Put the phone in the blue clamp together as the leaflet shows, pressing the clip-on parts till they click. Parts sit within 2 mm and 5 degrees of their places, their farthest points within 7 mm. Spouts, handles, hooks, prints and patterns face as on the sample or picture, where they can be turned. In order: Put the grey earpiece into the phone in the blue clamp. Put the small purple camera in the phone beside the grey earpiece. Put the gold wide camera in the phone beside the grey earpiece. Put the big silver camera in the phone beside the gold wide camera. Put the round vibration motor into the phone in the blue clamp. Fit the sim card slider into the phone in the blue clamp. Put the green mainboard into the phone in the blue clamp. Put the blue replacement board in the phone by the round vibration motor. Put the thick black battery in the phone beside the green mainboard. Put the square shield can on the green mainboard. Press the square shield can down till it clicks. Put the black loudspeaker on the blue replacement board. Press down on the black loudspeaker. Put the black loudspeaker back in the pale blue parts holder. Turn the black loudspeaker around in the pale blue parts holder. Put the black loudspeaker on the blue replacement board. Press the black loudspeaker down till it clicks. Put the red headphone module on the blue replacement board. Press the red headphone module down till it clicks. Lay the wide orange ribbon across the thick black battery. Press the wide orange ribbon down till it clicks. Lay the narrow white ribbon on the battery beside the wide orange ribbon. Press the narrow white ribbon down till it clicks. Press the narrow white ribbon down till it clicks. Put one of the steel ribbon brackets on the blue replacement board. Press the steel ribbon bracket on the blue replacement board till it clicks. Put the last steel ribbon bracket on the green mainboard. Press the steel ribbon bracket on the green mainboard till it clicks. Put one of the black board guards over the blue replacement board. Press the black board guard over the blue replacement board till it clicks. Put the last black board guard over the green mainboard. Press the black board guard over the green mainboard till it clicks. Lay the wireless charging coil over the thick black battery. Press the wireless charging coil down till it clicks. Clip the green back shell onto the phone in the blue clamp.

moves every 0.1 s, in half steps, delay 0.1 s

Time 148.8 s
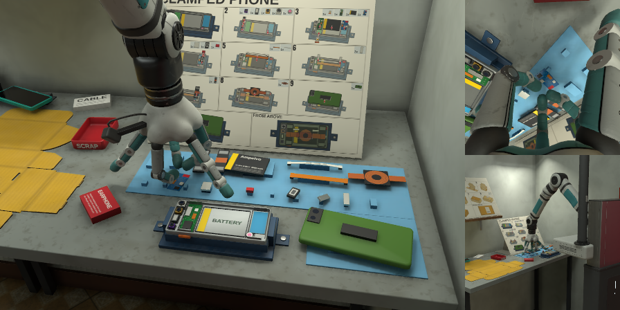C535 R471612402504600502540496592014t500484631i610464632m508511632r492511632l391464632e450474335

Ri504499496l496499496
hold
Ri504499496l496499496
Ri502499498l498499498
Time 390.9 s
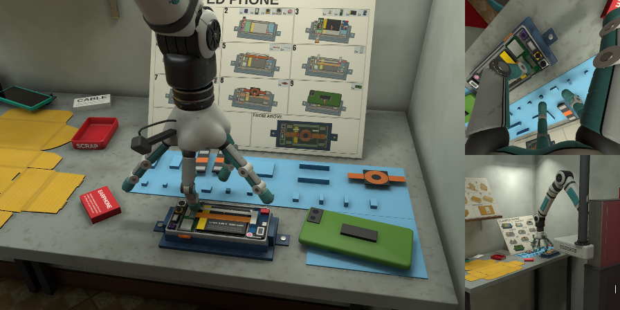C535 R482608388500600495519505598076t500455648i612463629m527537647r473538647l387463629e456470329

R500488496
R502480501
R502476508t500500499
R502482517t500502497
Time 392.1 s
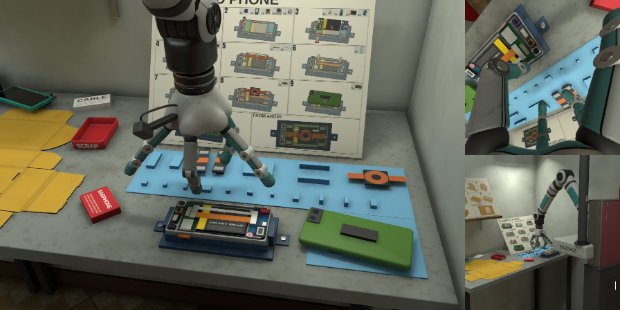C535 R483604393500600500519500598076t500454647i612463629m527537647r473537647l387463629e455468326

R517502557504496505500t500509492m495493492r505493492
R521506570506496506500m496495494r504495494
R519514562504496505500t500504495m497496494r503496494
R515524544503496504500t500503497m500499500r501500500
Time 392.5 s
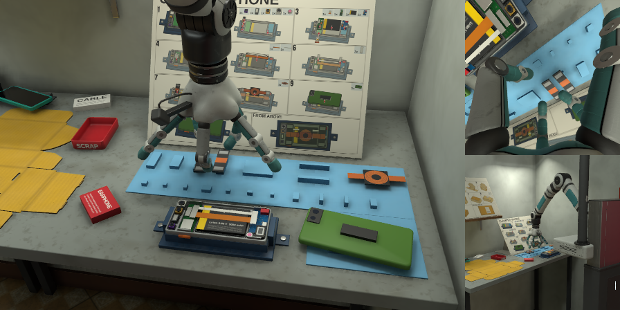C535 R486605406497600503516498599059t500463639i612463629m522531640r478531640l387463629e458474332

R508530523504498502500t500506498i498501502m497495498r504495498l502501502
R505530507t500499501i501500500m499499499r500499499l500500501
R501518498t500501498r500499498
Rt500507497i498501502m496494497r504494497l503501502
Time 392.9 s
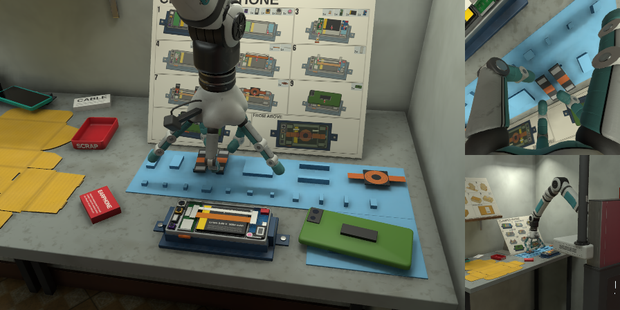C535 R488612410495600504515497599053t500465638i613463629m520528638r480528638l387463629e461481338

R501498498t500499499i500501500m501501499r500501499l500501500
R501498498t500501500i499500501m499498499r502498499l499500499
Rt500507496i496501504m496494496r504494496l499500499
Rt500499500i501499499m500501500r499501500l496498496
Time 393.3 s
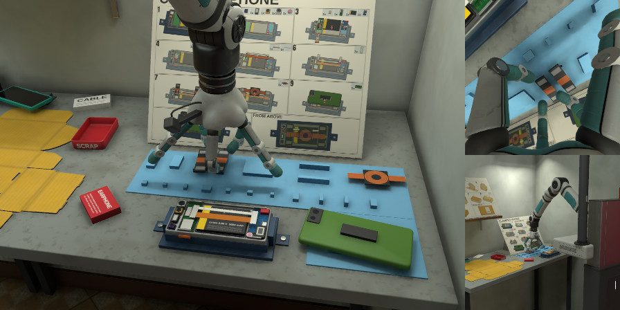C535 R488612411495600504515497599045t500470635i612464630m518525636r482525636l391465633e461481338

Rt500496500m502503499r498503499
Rl496498496
R501500498l496499496
R501512498r499501500
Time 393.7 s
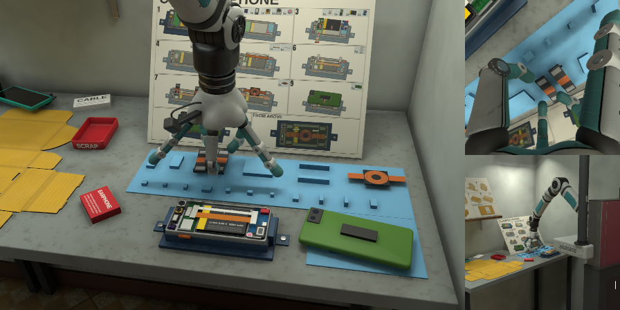C535 R488612411496600504515497599051t500466635i611464631m520527635r480527635l390464632e461481338

R501522498
R499526497
R499522497
R501512498
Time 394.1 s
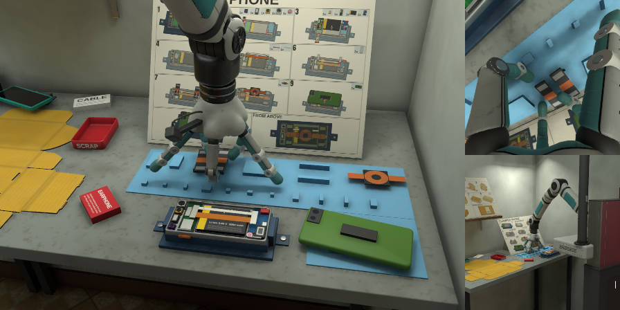C535 R488616411495600504515497599053t500466635i611464631m520528635r480528635l389464631e461484339

hold
hold
hold
R501500498t500503498m498497498r502498498l498499498
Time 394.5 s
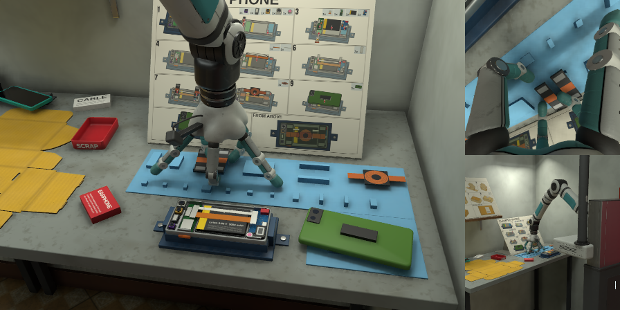C535 R488617411496600504515497599053t500466635i611464631m520528635r480528635l389464631e462484340

R501502498t500502499m499499500r501499500
Rt500507497i500500499m496495498r504495498l499500499
Rt500500499i502500498m499499499r500499499l498499498
Rt500502499m498498499r501498499
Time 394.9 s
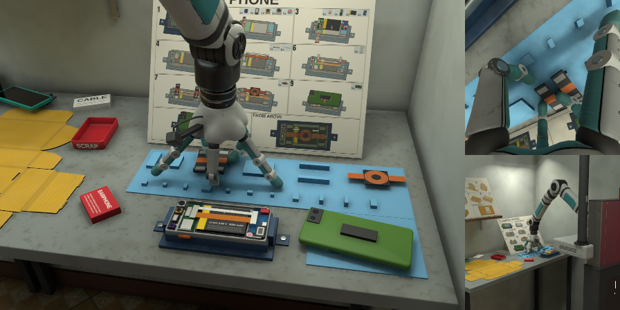C535 R488618411496600504515497599044t500471633i609464632m518525633r482525633l390464632e462485340

Rt500506496i502500498m496494496r504495496l499500499
Rt500509495i497501503m495492495r506492495l505502504
Rt500499501i503499497m499498500r502498500l498500498
R500498500t500498503m497498502r500502502
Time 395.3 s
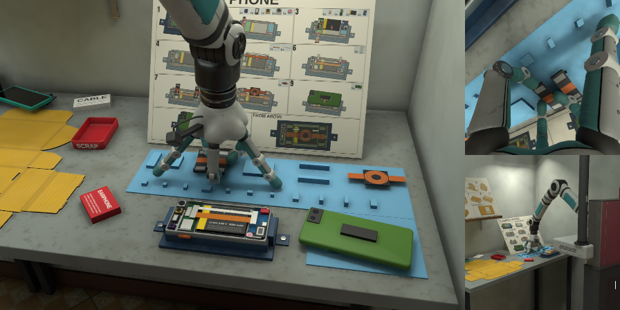C535 R488618411496600504515497599034t500477629i608465634m516519630r483520631l393465634e462485340

Rt500501503
R500500500t500504501m496498501
Rt500500501i501499499m498500499r501501500
Rt500500499i498500502m497498498r503499500l499499499
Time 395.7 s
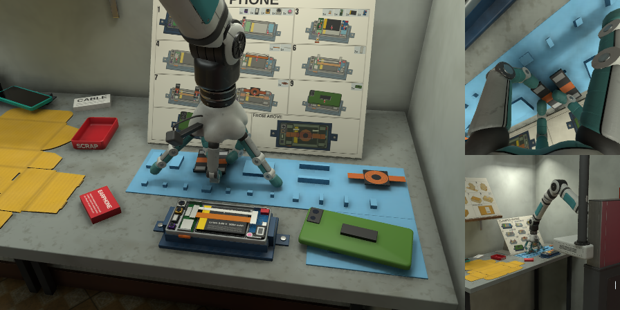C535 R488618411496600504515496599034t500476633i613464629m515519633r483521632l390465632e462485340

Rt500500499i495501504l500499500
Rl501500501
Rt500501500l502501501
Ri496501503l502501502
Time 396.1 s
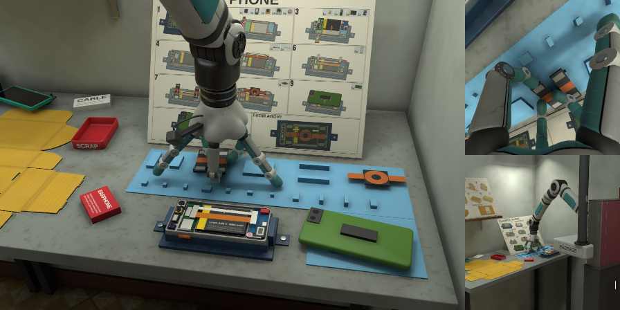C535 R488618411496600504515496599034t500476632i608465633m516518633r483520632l390464632e462485340

Ri496501503
Rl503501503
Rl501500501
Ri499501501
hold
R502498496
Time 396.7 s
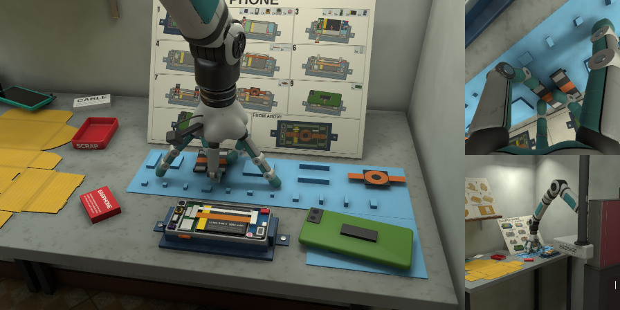C535 R488618411496600504515496599033t500477632i604466636m516518633r483520632l393465634e462485340

R502494496
R499492497
R499490497
R501490498r503499499
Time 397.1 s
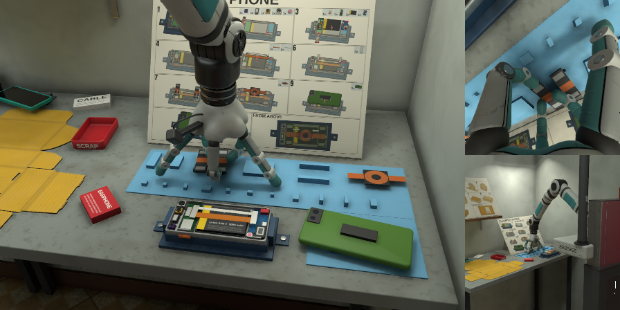C535 R488617411496600504515497599033t500477632i604467637m516518633r483520633l393465634e462485340

R501492498
hold
hold
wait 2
R501480498
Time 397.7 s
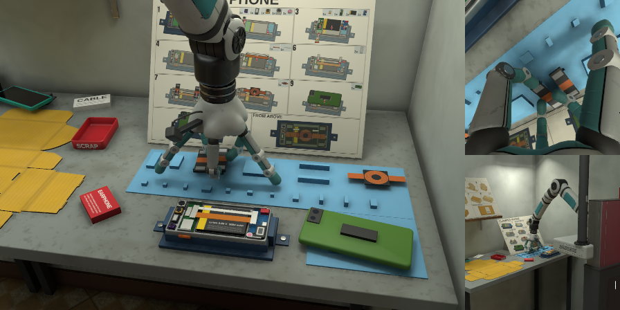C535 R488616411496600504515497599033t500477632i604467637m516518633r483520633l393465634e461484340

R503464495500502500500
R505458482
R508462468498502499500
R515474451498504499500
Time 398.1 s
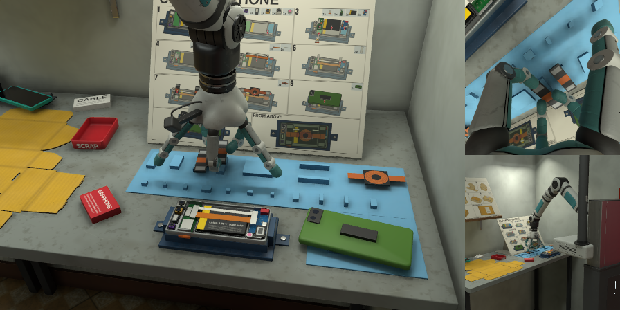C535 R488610410496600504516497599033t500477632i604467637m516518633r483520633l393465634e461480337

R520490436498506499500
R522498428497506496500
R521498430497506496500
R521498430496506498500
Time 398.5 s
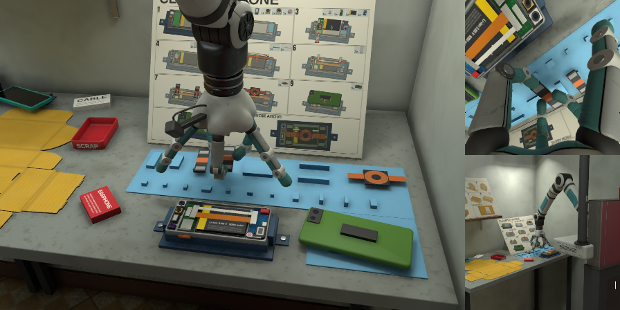C535 R492607398497600503519498598033t500477632i604467637m516518633r483520633l393465634e461474330

R521498430496506498500
R521498430497506496500
R521498430497506496500
R520498429496506498500
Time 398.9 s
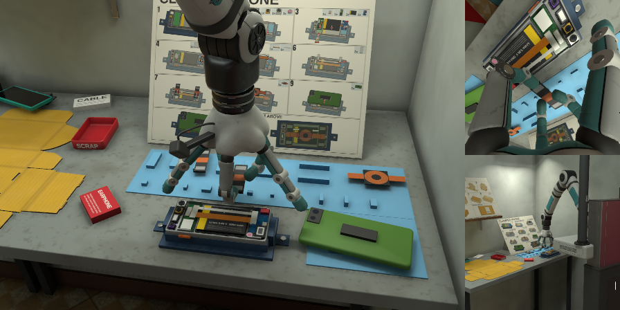C535 R497607381500600501524499597033t500477632i604467637m516518633r483520633l393465634e463468321

R521500432496506498500
R519500438497506496500
R515502447497506496500
R510510464
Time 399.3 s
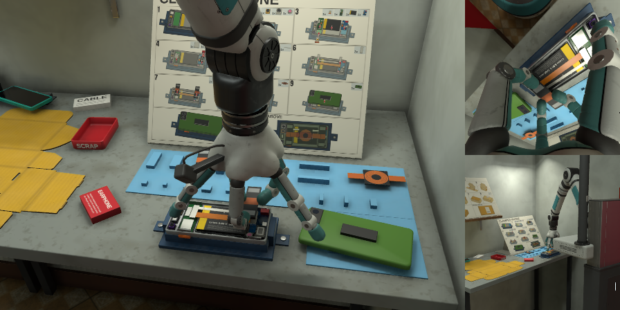C535 R501607367502600499529500596033t500477632i604467637m516518633r483520633l393465634e464464316

R505518482
R502514492
hold
R499498497
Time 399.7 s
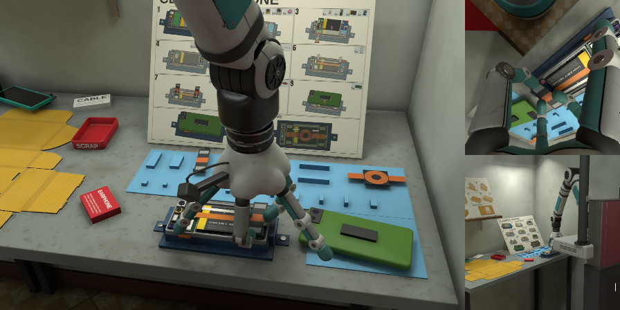C535 R502610364502600499530501596033t500477632i604467637m516518633r483520633l393465634e465465316

hold
hold
R501504498502500501500
R501508498504500502500
R501506498
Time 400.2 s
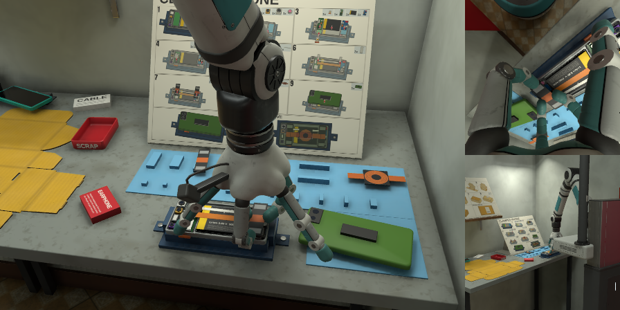C535 R502611364502600499530500596033t500477632i604467637m516518633r483520633l393465634e465466316

hold
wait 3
Ri501500499m497500499r502500499l499500499
Rt500497501i504498497m499503500r501502500l497499498
Rt500494501i508497494m501506500r499504500l496499497
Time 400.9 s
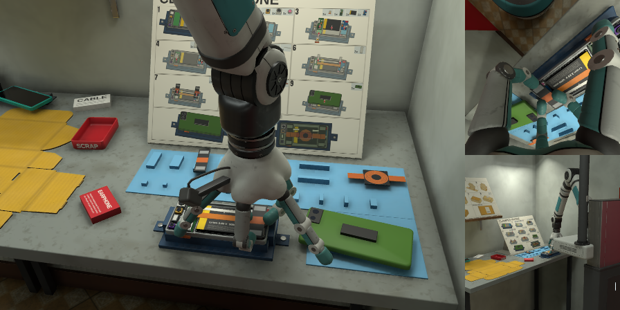C535 R502612364501600500530500596033t500477632i604466636m516518632r483520632l393465634e466466317

Rt500493500i508497493m502507500r499504500
Rm502507500r499504500l496499496
Rt500498500m502505500
Rm501502500
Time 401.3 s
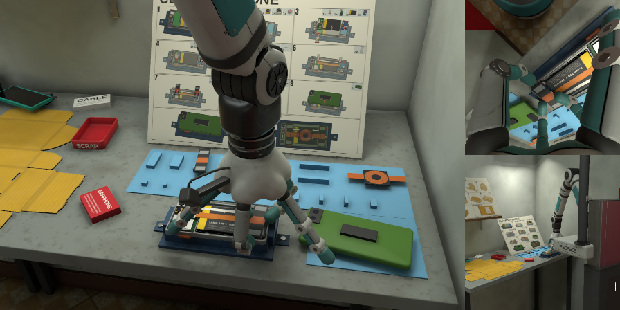C535 R503612364501600500530500596044t500470632i612464630m518524632r483524632l390464632e466466317

Rl496499496
Rm500499500
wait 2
Rt500498502m501502502r498502502
R499494497
R499482497t500498501
R500468500
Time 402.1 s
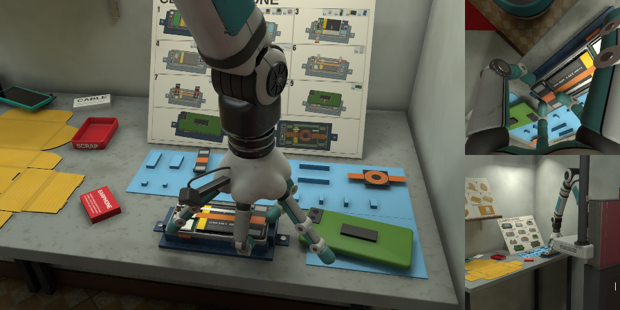C535 R502611364501600500530500596049t500468634i613463629m519526634r481526634l390464631e465465316

R504466514
R511474531499498502500
R517484552
R522490566
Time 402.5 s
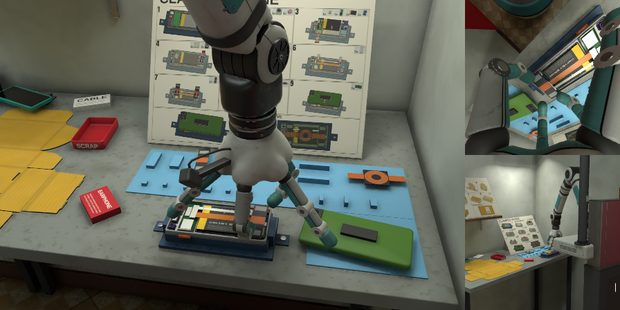C535 R504605368501600500529500596050t500467634i613463629m519527634r481527634l389464631e464465317

R518494560
R514494542502500501500
R508496520
hold
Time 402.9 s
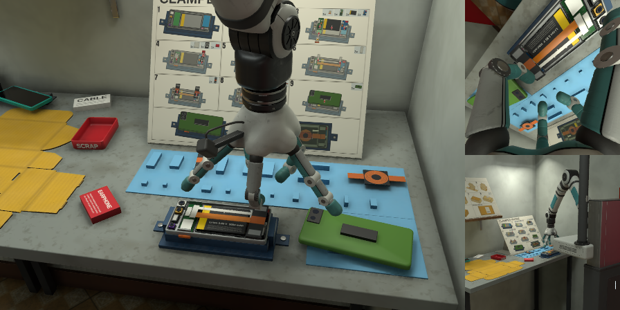C535 R507604379500600500529500596050t500467634i613463629m519527634r481527634l389464631e466469321

hold
hold
hold
R499502497t500496504m502503504r498503504
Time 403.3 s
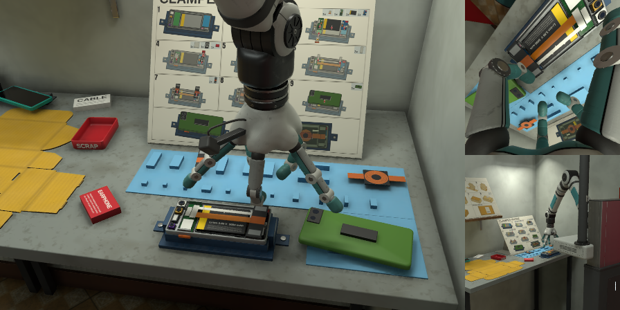C535 R508604380500600500529500596050t500467634i613463629m519527634r481527634l389464631e466469321

R499504497t500494507m504506508r496506508
R499506497t500492510m506508511r494508511
R501506498t500492508m505507508r495507508
R501508498t500494505m504505505
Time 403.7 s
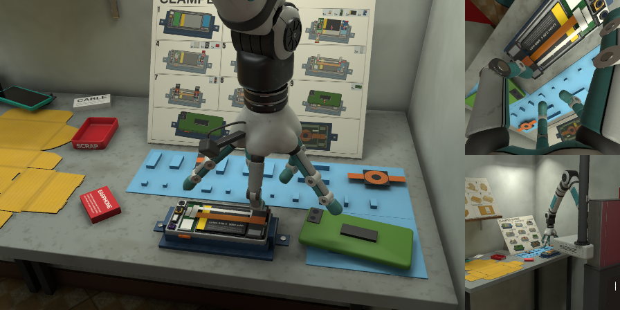C535 R508605380500600500529500596069t500459644i613463629m525535645r475535645l389464631e467470322

R501508498m502502502r498502502
R499510497r499501501
R499510497t500498500
R499512497
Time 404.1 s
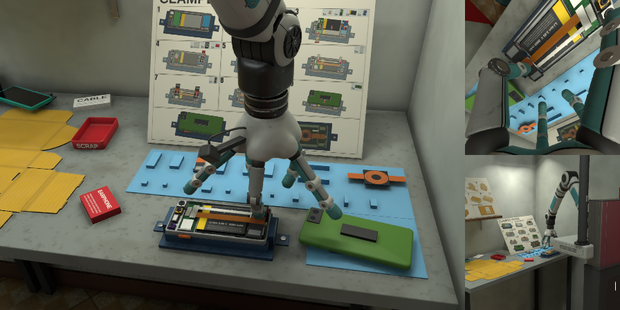C535 R508607380500600500529500596075t500456646i613463629m527537647r473537647l389464631e467471323

R500516500t500498501
R500522500
R501526498
R499532497t500498502
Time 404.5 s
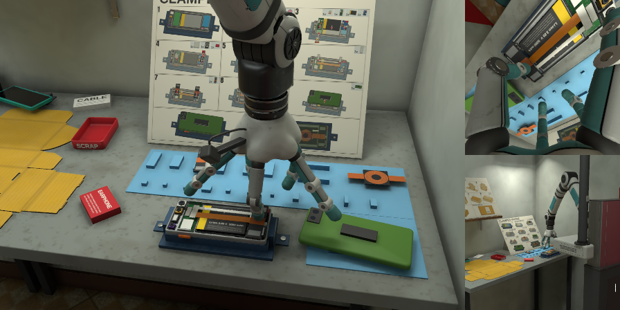C535 R508608380500600498529502596076t500455645i613463629m527537647r473537647l389464631e468472324

R499536497t500497503
R499536497
R501536498t500496504
hold
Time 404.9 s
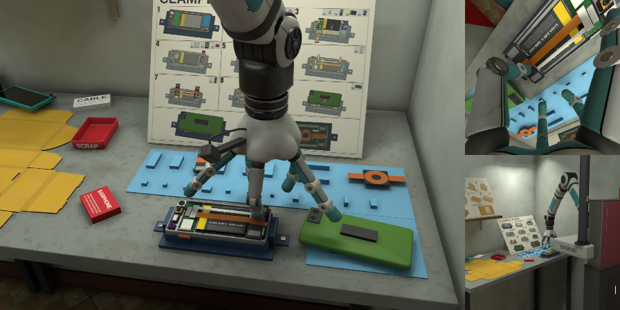C535 R508609380499600496529505596075t500456644i613463629m527537647r473537647l389464631e468473325

Rt500495505
Rt500494505
hold
hold
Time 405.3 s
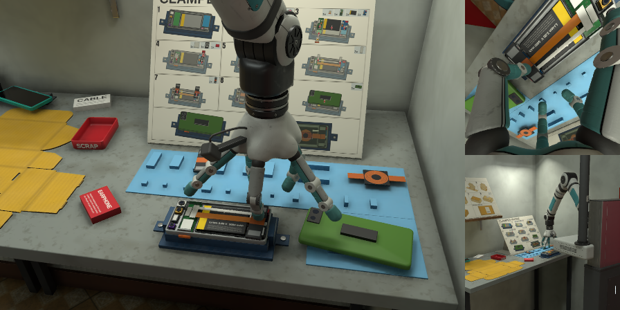C535 R508608380499600495529505596075t500456646i613463629m527537647r473537647l389464631e468473325

R499538497t500493504
R499536497
R499526497t500493504
R500516496
R498504495t500493503
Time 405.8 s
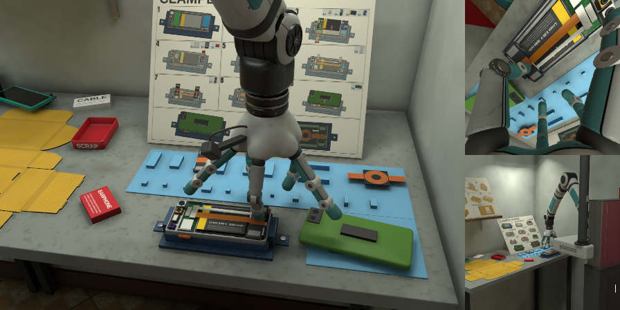C535 R508608380499600495529505596076t500455647i613463629m527537647r473537647l389464631e468473325

R498492495
R498480495t500493501
R500470496t500497500
R501476498t500504498
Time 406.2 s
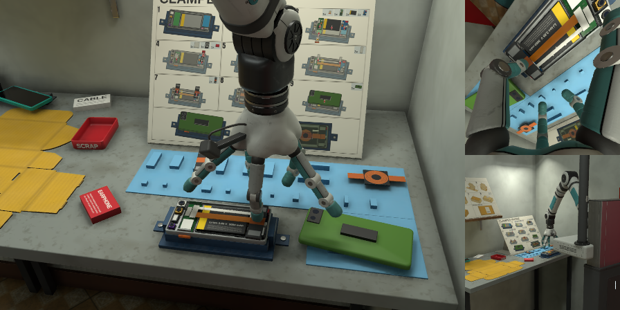C535 R508605380500600499529501596080t500448650i613463629m527537647r473537647l389464631e467471322

Rt500505497
hold
Rt500502499
hold
R499498497
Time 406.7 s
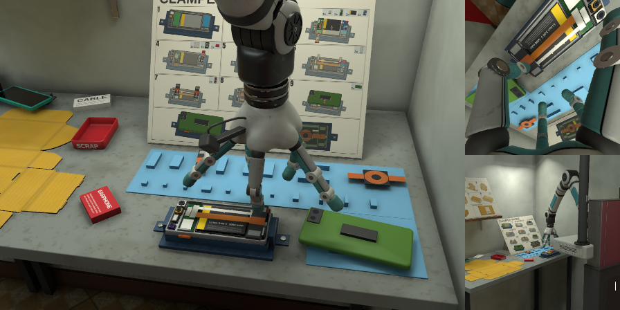C535 R508603380500600500529500596076t500454647i613463629m527537647r473537647l389464631e466469321

hold
hold
R488500510500498500500t500502499m499499500r501498500l498499498
R473502524500496500500t500506495m497496496r503496496
R451504544500492500500t500509491m495493492r505493492
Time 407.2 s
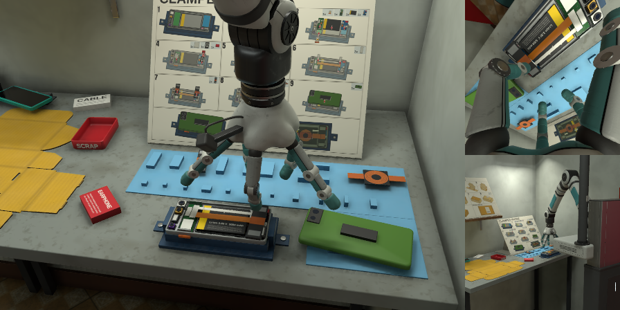C535 R506603382500600500528500596075t500455646i613463629m527537647r473537647l389464631e466469321

R437504559500490500500t500507493m496495494r504495494
R428504568500488500500t500504495m497496494r503496494
R427504570500486500500t500503497m499500500r501500500
R428504568502486501500t500506498i498501502m496495498r504495498l500500499
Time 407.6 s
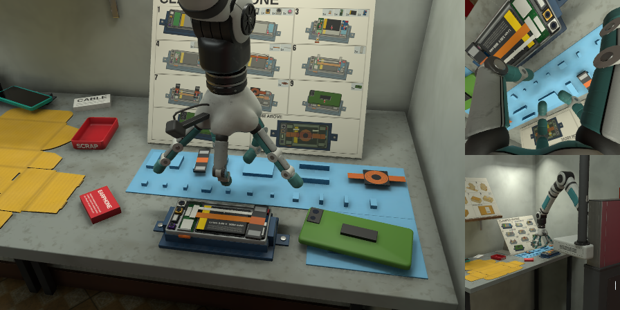C535 R492605395500600500520500598057t500464638i613463629m522530639r478530639l389464631e460471328

R432506564502488501500t500499501i501500500m500499498r500499498l498499498
R446510551502490501500t500500499m500499498r500499498l498499498
R461518536502492501500t500507497i498501502m496494497r504495497l499500499
R479524518t500499499i499500500m500500499r500500499l498500498
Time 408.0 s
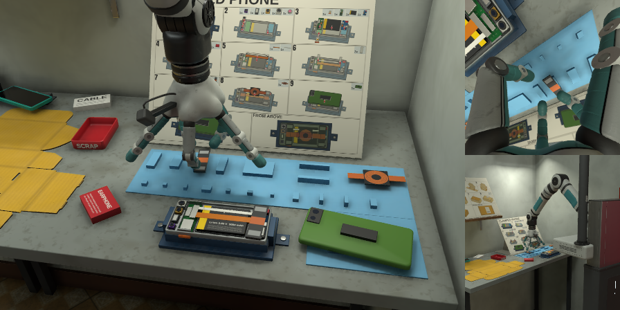C535 R479607408500600500512500599053t500466637i613463629m521528637r479528637l388464630e455476335

R493526505t500501500i499500501m498498499r502498499l500500499
R500518500t500506496i496501504m496495496r504494496l503501503
Rt500500499i501500499m500501500r499501500l499499499
Rt500496500m502503500r498503500
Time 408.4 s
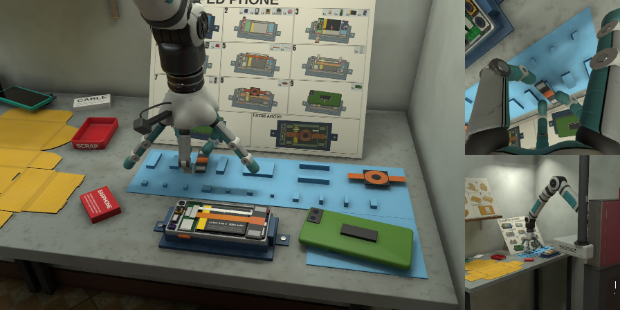C535 R477611410500600500511500599041t500472634i611464631m517523634r483523634l389464631e454479338

hold
Rt500497501i504499496l498499498
Ri504499496
hold
